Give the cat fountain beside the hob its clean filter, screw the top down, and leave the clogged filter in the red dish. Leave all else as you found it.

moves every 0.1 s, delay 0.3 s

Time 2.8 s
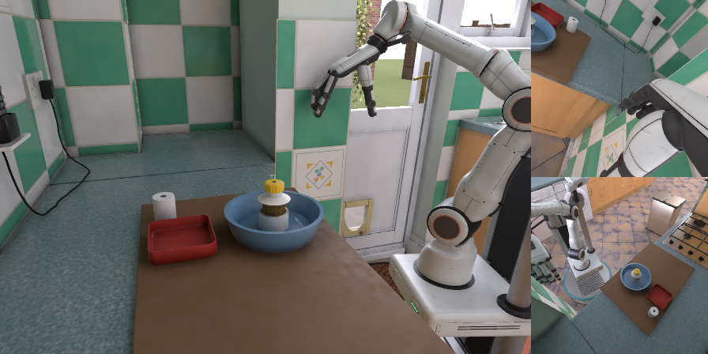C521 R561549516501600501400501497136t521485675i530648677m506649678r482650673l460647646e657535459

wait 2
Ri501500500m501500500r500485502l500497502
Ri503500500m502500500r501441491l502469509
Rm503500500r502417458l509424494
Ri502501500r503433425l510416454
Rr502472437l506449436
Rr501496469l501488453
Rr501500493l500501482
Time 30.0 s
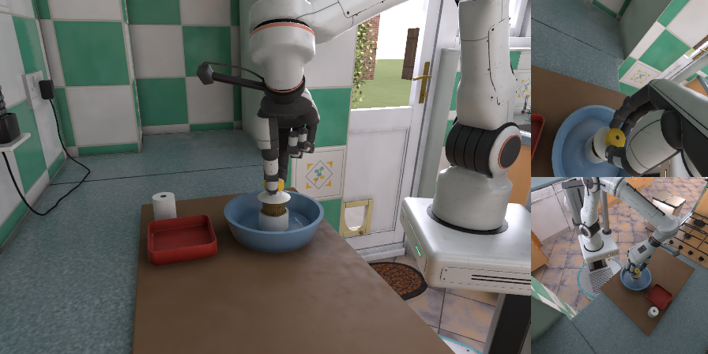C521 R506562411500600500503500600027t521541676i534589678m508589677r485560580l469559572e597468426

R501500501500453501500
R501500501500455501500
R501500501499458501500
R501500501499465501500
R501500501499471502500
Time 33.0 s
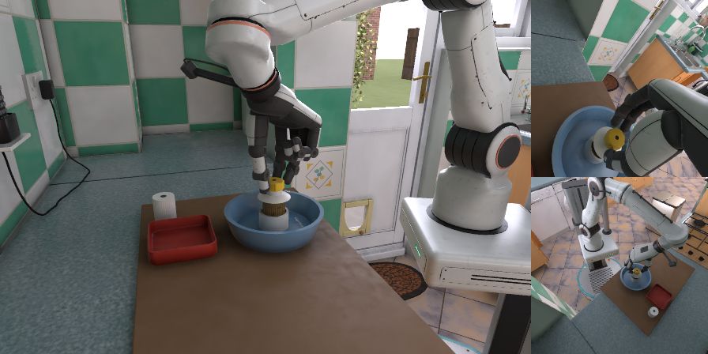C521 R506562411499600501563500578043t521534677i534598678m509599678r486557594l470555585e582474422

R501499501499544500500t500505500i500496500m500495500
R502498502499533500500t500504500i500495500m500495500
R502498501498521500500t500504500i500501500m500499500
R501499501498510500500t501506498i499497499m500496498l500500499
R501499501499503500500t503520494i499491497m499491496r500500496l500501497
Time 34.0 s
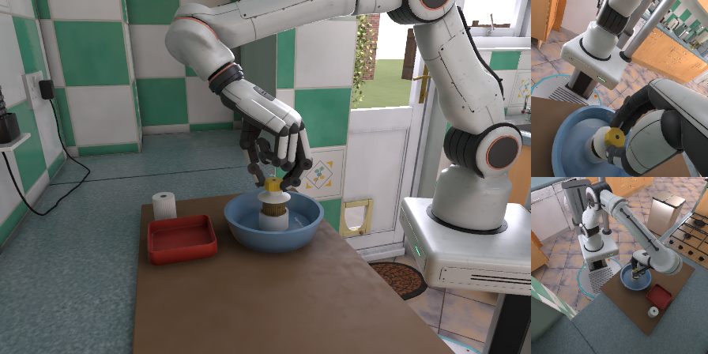C521 R506562411501600500598499481027t520542676i534590677m509591677r486557591l470556582e572479430

R502501501500468501500t504532489i497486495m500486494r500501496l500501497
R502501501500457500500t503530490i498487496m500487495r500501496l500501497
R501501501501452500500t503529490m500488495r500501496l500501497
R501501501501449500500t503528491i498488496m499489495l500501497
R501501501502449500500t503527492i498488497m499489496r499502498l500501498
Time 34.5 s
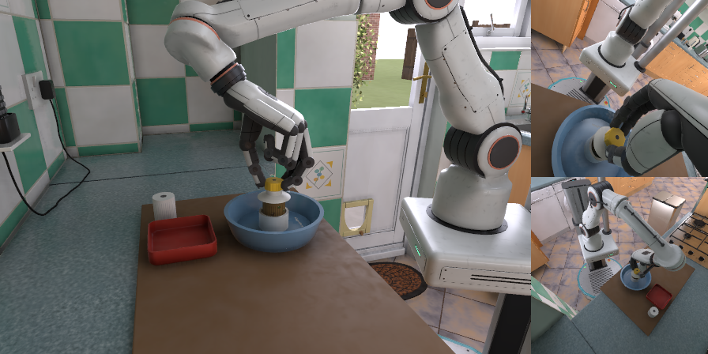C521 R506562411500600499600501509027t521542676i533590677m509589677r486558585l470558576e572479427

R501501501502449501500t502526492
R501501502501449501500t502527492r499502499
R501501502501449500500
R501501501501449500500t502526492m500490496r500501499
R500501501500449501500t502525492i499489496
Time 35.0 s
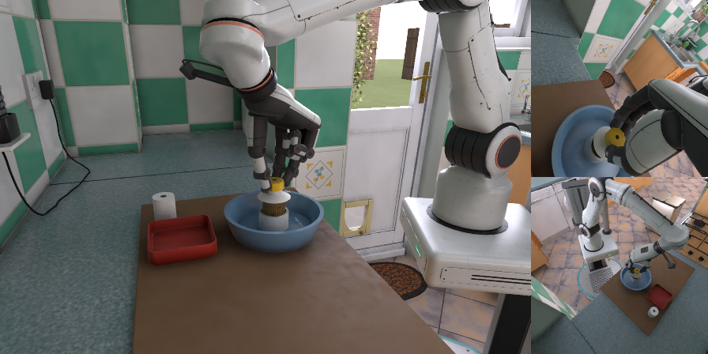C521 R506562411500600500552500586027t521542676i533590678m508590677r486560580l469559572e585473422

R500500501500449501500t502524493i499490497m500491497
R500500501500449501500
R500500501500450502500t502525492
R501500501499451502500
R500500501499457502500
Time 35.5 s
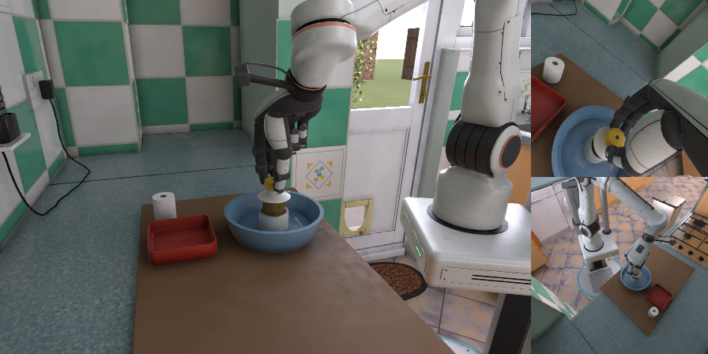C521 R506562411501600500458500591027t521541676i534590677m508589677r486561580l469559572e609465432

R500500501499463501500
R500500501500469501500
R500500501499474501500t501520495i498491498m500492497
R500499501499478501500t500508498i499497499m500497499
R500498501499483501500t500499500i500501500m500501500
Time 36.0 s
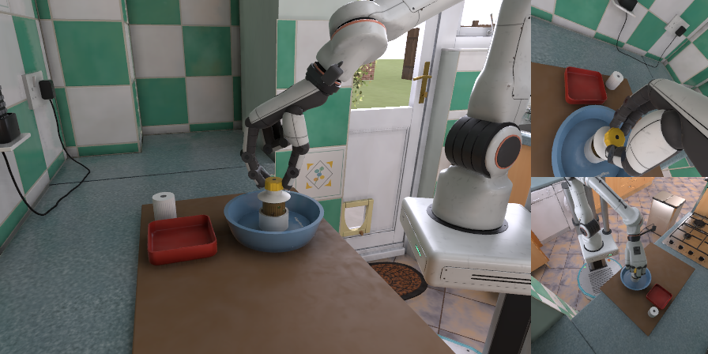C521 R506562411501600500404501529027t521542676i534590678m509590678r486561580l469559572e629464443

R500498500499496501500
R500499500499510501500t500499500i500501500m500502500
R501499500499520500500t500499500i500502500m500502500
R500499501500525500500t500496500i500505500m500506500r500499501l500499501
R500500501501529500500t500495500i500506500m500507500r500499502l501498505
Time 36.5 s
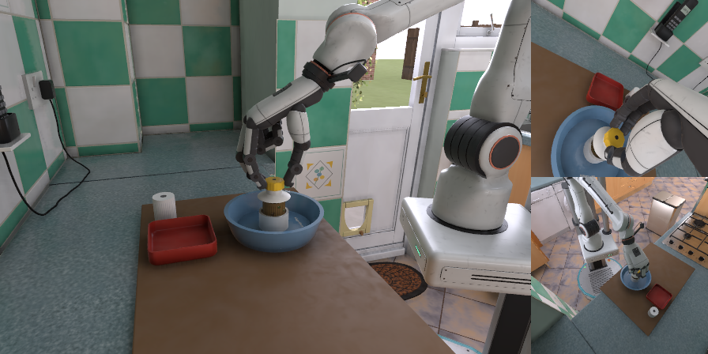C521 R506562411500600500400500496031t521539677i534592678m509591678r486561580l469559572e634465443

R500500500501534500500m500505500r500497509l500498504
R499500500500541500500r500498506l501498508
R499500501500547499500l501499505
R499500501501551499500r500500503l501500504
R500500500501550499500l500500503
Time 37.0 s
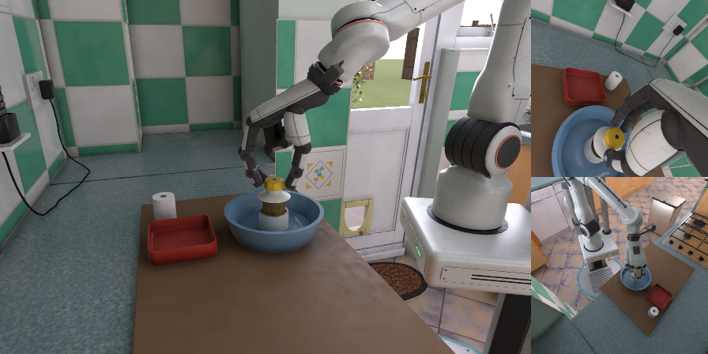C521 R506562411500600499410500543043t521535677i534598678m509599678r486559584l469557576e628464442

R500501500501552498500r500500503
R500501501501552498500r500500503l501500502
R500501501500550498500r500500503l501500502
R501500501500551499500
R500500501500552499500r500499502
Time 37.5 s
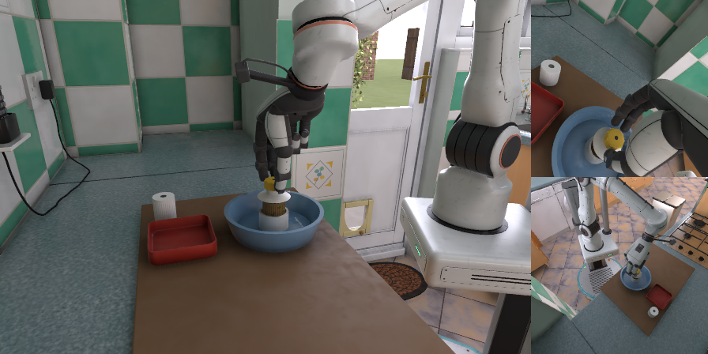C521 R506561411499600499481500598043t521534676i534598678m509599678r486558590l469556583e604466429

R500501501500552499500
R501501501499551499500
R501500501499551499500t500501500i500499500m500498500
R501499502499550499500t500507500i500493500m500493500
R501499502499548499500t500502500i500499500m500499500
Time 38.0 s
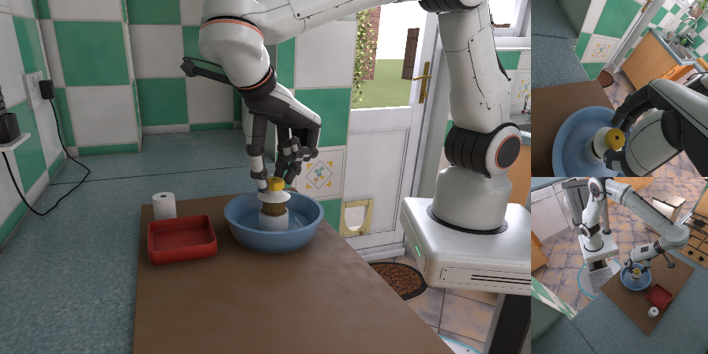C521 R506561411499600501569500572043t521534676i534598678m509599678r486557594l470556585e580475422

R501499501499538500500t501512498i499495499m500495498r500501498l500500498
R501499501499526500500t500502500i500497500m500496500r500501500l500499500
R502498501499514500500t500498500
Rt501501500i500501500m500501500r500500501
Rt502516496i499495498m500495497r500500497l501501498
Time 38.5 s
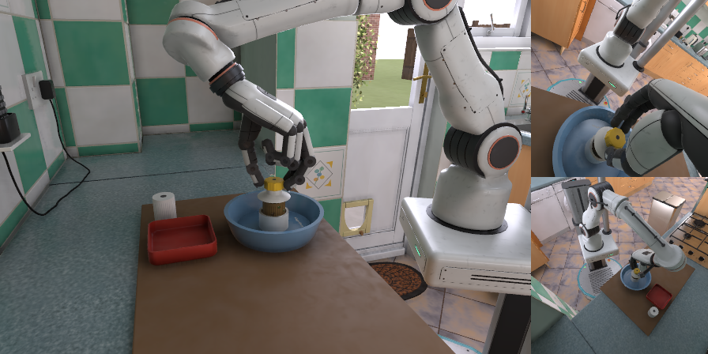C521 R506562411500600501600500493034t521540676i533595678m509595677r486557593l470556585e571479428

Rt502523494i499491497m500492496r500500496l501501496
Rt502518495i499493498m500493498r500500496
R502500501500494500500t502521494i499491498m500492497r500500496l501501496
R502501501500486500500t503525492i498490497m500490496r500500496l501501496
R502501501500472500500t503528491i498488497m500489496r500500496
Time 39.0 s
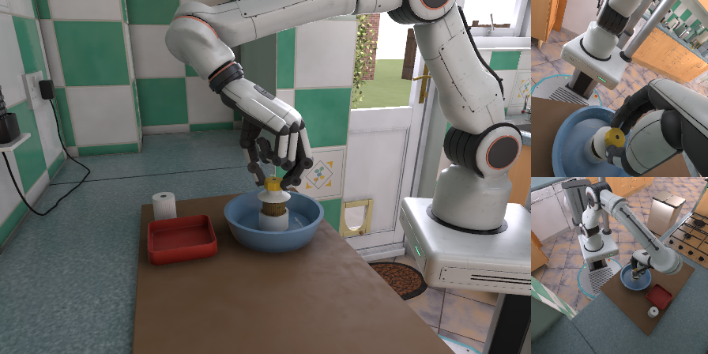C521 R506562411500600500598500481028t521542676i533591677m509592677r486558591l470556583e572479430

R502501501500458500500t503531489i498486496m499487495r500501496l500501497
R502501501501450500500t503533488r499501496l500501497
R502501501501447500500i498486495r499501496l500501497
R502501501501446500500m500487495r499501497l500501497
R502501501501446501500
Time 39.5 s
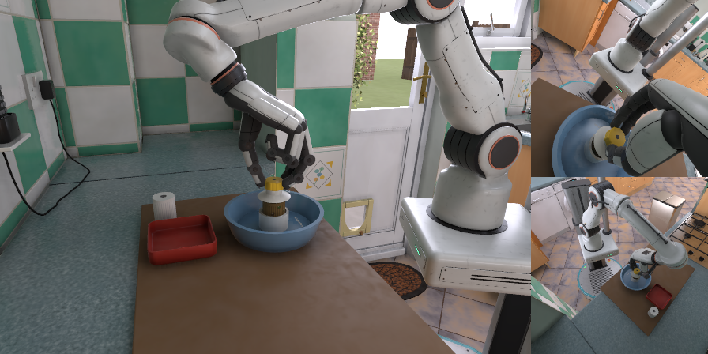C521 R506562411500600499598500522027t521543676i533591677m509591676r486558585l470557577e573479426

R502501501502445501500r500502498l500501498
R502501502501446501500
R501501502501447501500
R501500502501446501500
R501500502501448501500
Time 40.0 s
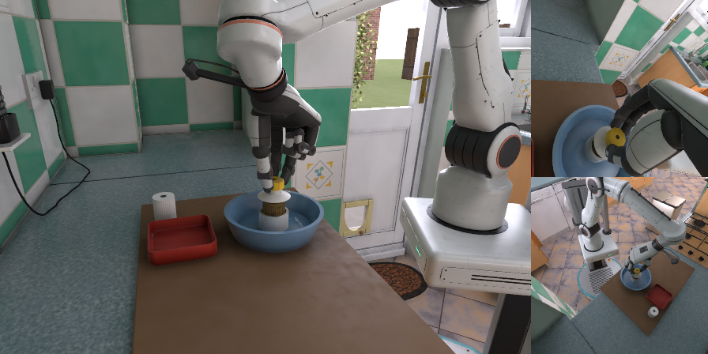C521 R506562411500600499533500594026t522543676i533591677m508590676r486559580l469559573e589471423

R501500502500449501500
R500500502500449501500
R500499502500452502500
R500498502500457502500
R500498502499464502500
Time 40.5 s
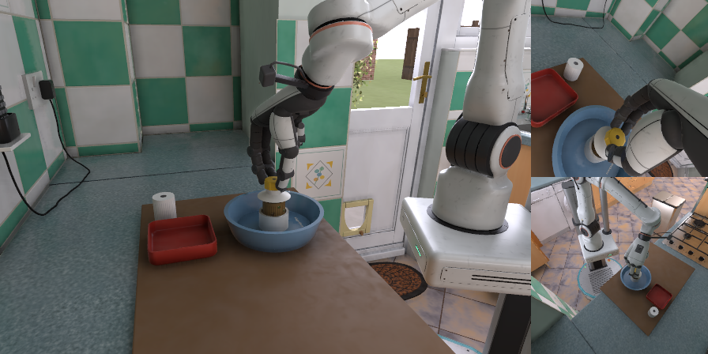C521 R506562411501600500438501579026t522543676i533591677m508590676r486560580l469559572e615464436

R500498501499471501500
R500497501499475501500
R499496501499478501500
R499494502499480502500
R499494501499485502500
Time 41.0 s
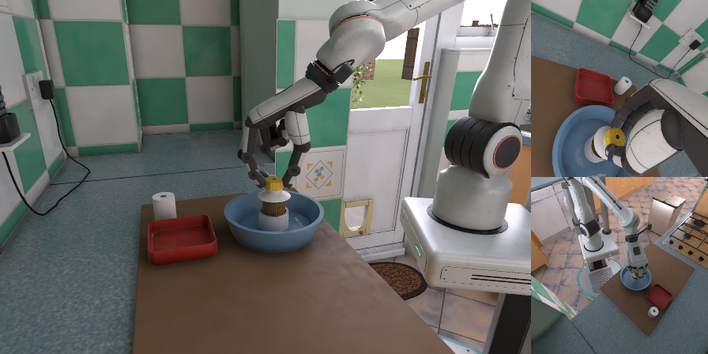C521 R506562411501600500401501515026t522543676i533591677m508591677r486560580l469559572e632464443

R499496501499493501500
hold
R501500501
hold
R501495500t501532489r499501499
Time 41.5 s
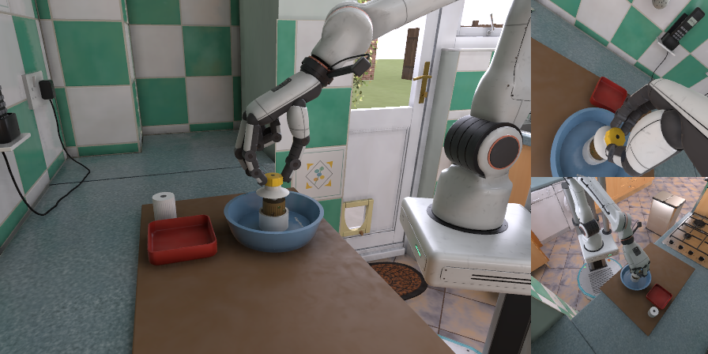C521 R506560411500600500401500484026t522543676i533591677m508591677r486560580l469559572e634465442

R501486499
R503485491500503500500
R507494478500507500500
R511505467500511500500
R512510462500512500500
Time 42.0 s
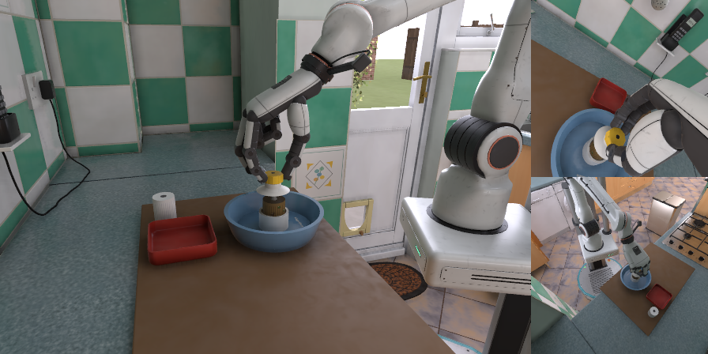C521 R506558411500600500401500484026t521543676i533591677m508591677r485561579l469560572e635465442

R513512460500513500500
R513514457500514499500
R514515456499514499500
R513518457499514500500
R512521461499513500500
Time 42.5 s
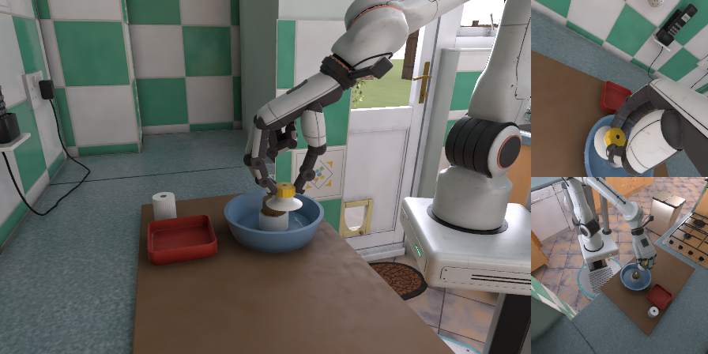C521 R512560393500600500400500504026t520544676i533591677m508591677r485561579l469560572e631464445

R508528475499508499500
R503533491499503499500
R501529500499501499500
R501521501t502527491i499487497m500488495
R501512501t501512497i500495499m500495498
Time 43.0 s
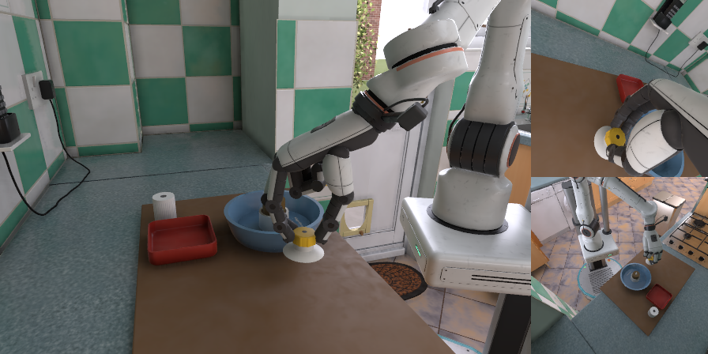C521 R518571372499600501404499528026t520544676i533591677m508591677r485561579l469560572e617464435

R500505502t500499500i499500500m499500500
Rt500499500i499501500m500501500
Rt500499500i500502500m500502500
Rt500499500i500502500m500502500
Rt500496500i500505500m500505500r500500501l500500501
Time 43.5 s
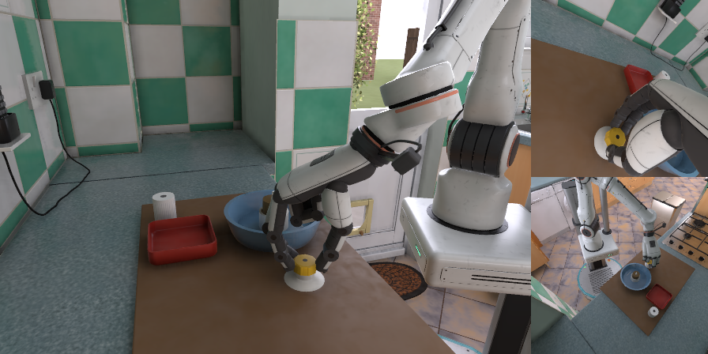C521 R518581371500600500404500528028t521542676i533592677m508592677r485561579l469560572e613464431

Rt500493500i500506500r500499502l500499502
Rm501503501r500497509l501497507
Rt501497501i501501501r500498506l502495507
Rl501498507
Rr501498505l500501504
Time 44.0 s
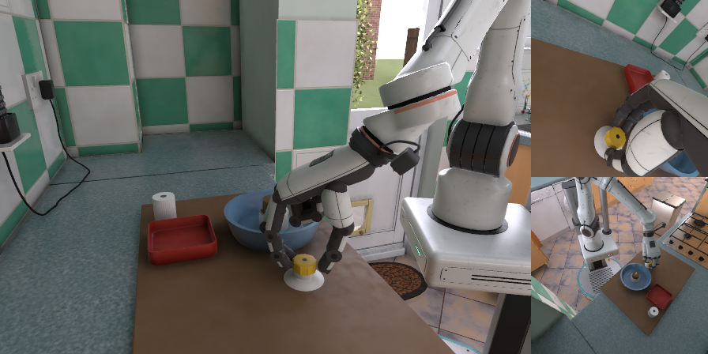C521 R518581372500600500404500528041t520535676i533599677m508598677r485560581l468559574e613464431

Rm500501500l501501504
Rr500499504
Rr500500502
R500495501t500497500i500504500m500504500r500501502l500499501
R500485501t500493500i500507500m500507500
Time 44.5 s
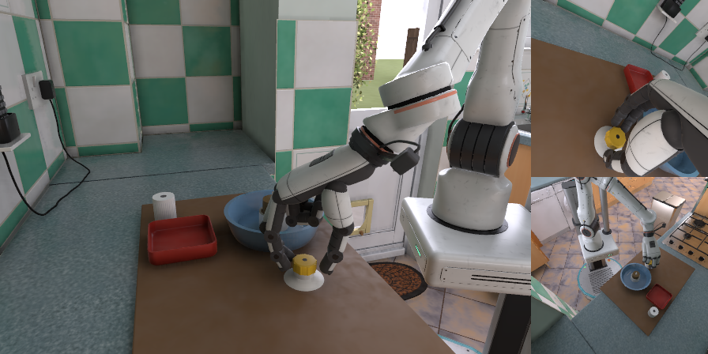C521 R518581372500600500404500528044t521534677i534599678m509599678r486556591l470556583e613464431

R499474504
R498466511
R495467522
R490474536
R486483548
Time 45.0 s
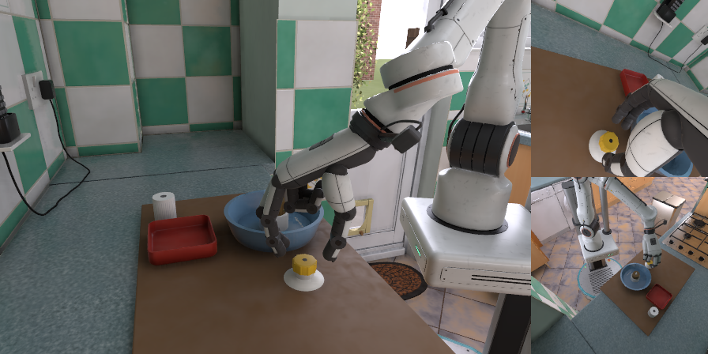C521 R518574373500600500404500528057t521528677i534605678m509606678r486557593l470555585e615464434

R485486551
R485486551
R486486551
R488490546
R492499531
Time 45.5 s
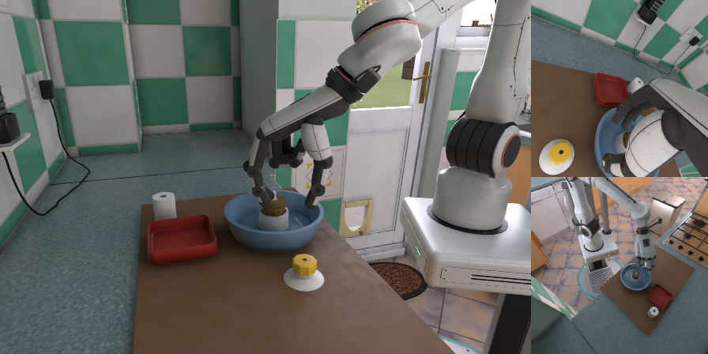C521 R511562394501600499404501528057t521527677i534606678m509606678r486557593l470555585e626464443

R496505516
R498504506
R500502502
hold
hold
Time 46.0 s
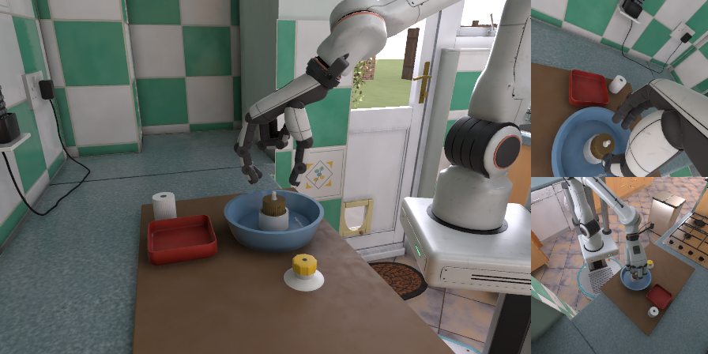C521 R506560411501600499404501528057t521527677i534606678m509606678r486557593l470555585e631464443

R500507501
R500515501
R501522501
R501524501t500506500i500496500m500497500
R501521501t500512500i500490500m500492500
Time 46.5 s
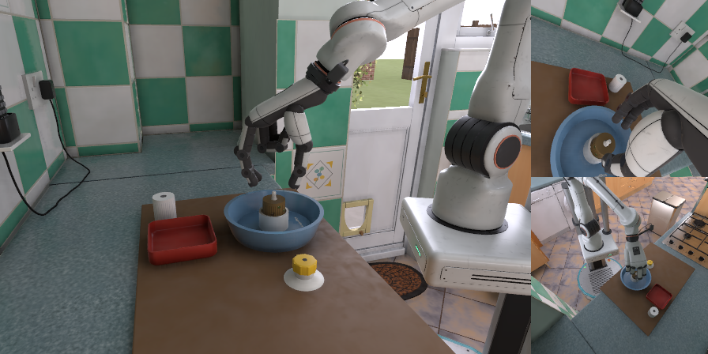C521 R506563412500600500404500528057t521527677i534606678m509606678r486557593l470555585e630464443

R500514500t500514500i500487500m500488500
R501506500500500501500t500506500i500493500m500488500
R500502501t500499499i500494500m500495500
Rt501510498i499494499m500498499
Rt502525494i498489497m500492497r499501497l501501497
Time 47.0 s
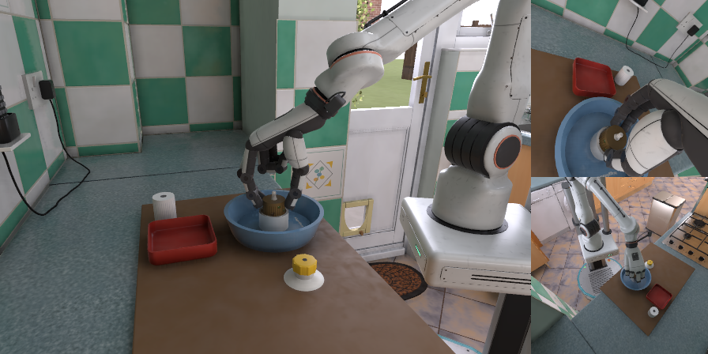C521 R506573411500600500404500528039t521535678i534595679m509596678r486557593l470555585e626464441

Rt504539488i497484494m499487494r500500496l501501496
Rt504541486i497481494m499485494r500500496
Rm499485494r500500496l501501496
Rr500500496
R500498501i497480494r500501496l501501497
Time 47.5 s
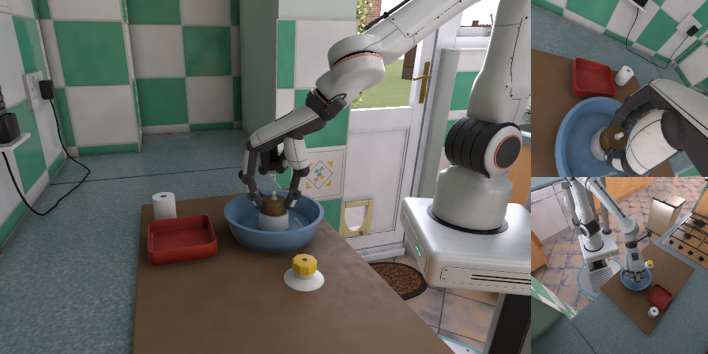C521 R506573411500600500404500528035t521537677i534594678m509594677r486557590l470556581e626464441

R500490501t504538487r500501496l500501497
R500478501t504537488i497481494r499501496l500501497
R500465501t504535488m500486494r499501496l500501497
R500457501t504534489i497482494l500501497
R499452500t504533490i497482495m500487495r500502498l500501498
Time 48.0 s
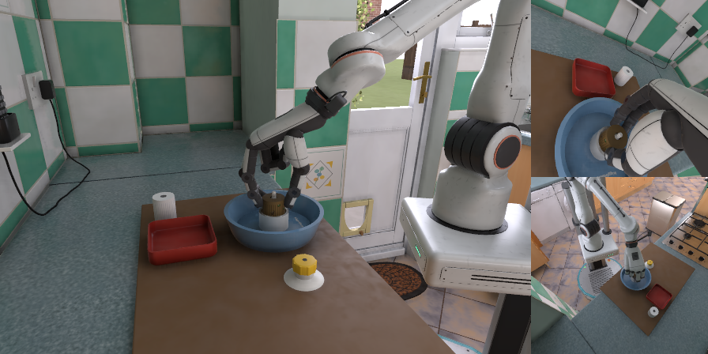C521 R506571411500600500404500528035t520538677i534594678m508594678r486558584l470558576e626464442

R495455499t504532490i497483495
R479477494m500488495r500502499
R463504488
R454517485
R453518485t504533490i498482495m500487495r499501499
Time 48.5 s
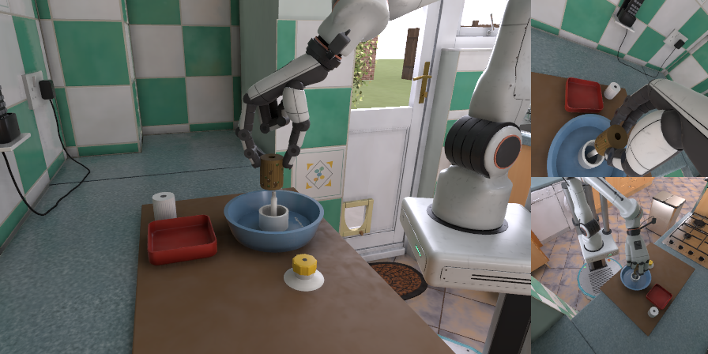C521 R504550411499600500404499529035t520538677i534594678m508594678r486560580l469559573e633464444

R455516486
R454516485t504534489i497481494m500486494
R456515486
R458514487
R468511490
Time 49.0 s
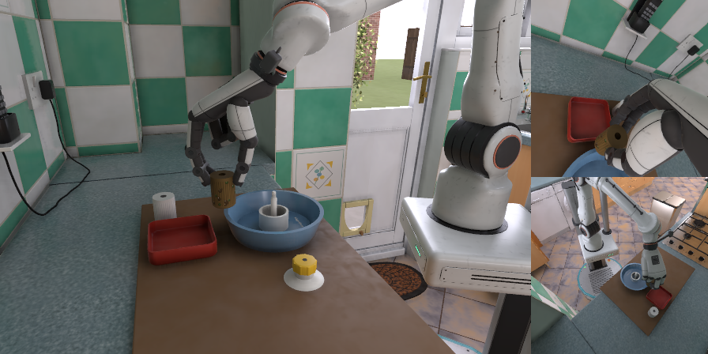C521 R480558403501600500404501528035t520538677i535594678m508594677r485561579l469559573e608465434

R479507494
R491502498
R498500500
hold
hold
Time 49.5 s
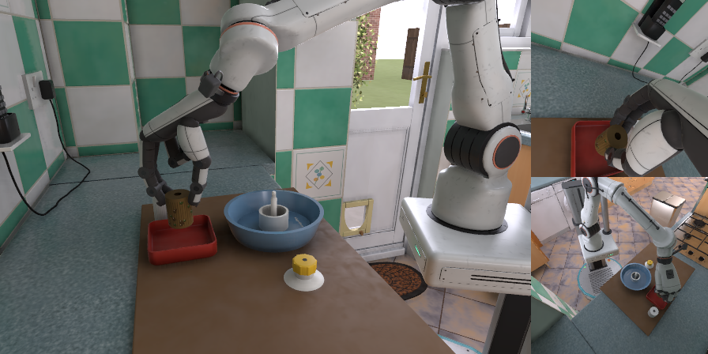C521 R462565397501600500404501528035t520538677i534594678m508594677r485561579l469559573e589470427

hold
hold
R502498501
R503498501
hold
hold
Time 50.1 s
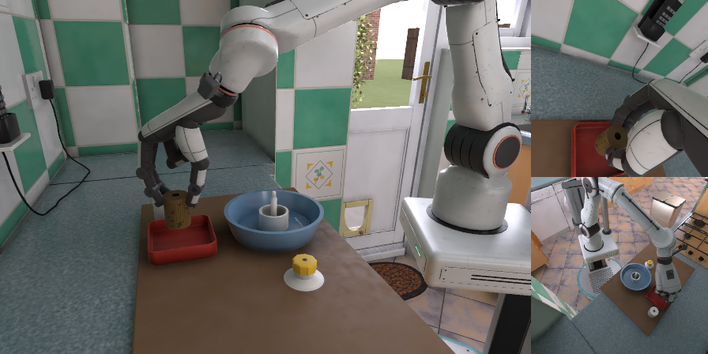C521 R462565396500600500404500528035t520538677i534594678m508594677r485561579l469559573e588471427

hold
R501505501
R501512501
R501518501
R501519501
R501516501
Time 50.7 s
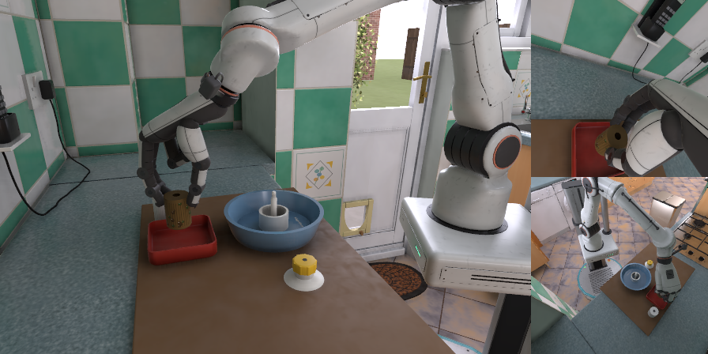C521 R462565396500600500404500528035t520538677i534594678m508594677r485561579l469559573e588471427

R501510501t504526493i497485496m500490497
R501505501t501509498i499495499m500496499
R501503501t500499500i500501500m500501500
Rt500499500i500501500
Rt500499500i500502500m500502500
